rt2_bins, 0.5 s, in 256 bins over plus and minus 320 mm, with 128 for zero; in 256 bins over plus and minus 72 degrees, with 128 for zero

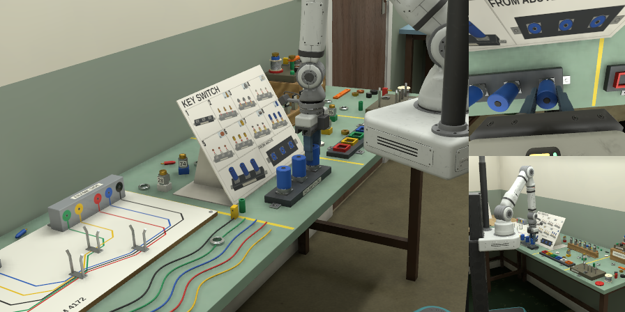R 310 236 67, 0 0 -100, 42 -91 0, 36. Base. Camera -952 1277 683, 79 -50 -35, -55 -83 -6

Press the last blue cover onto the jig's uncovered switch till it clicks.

0 128 128 123 128 128 128 197 128 128 128
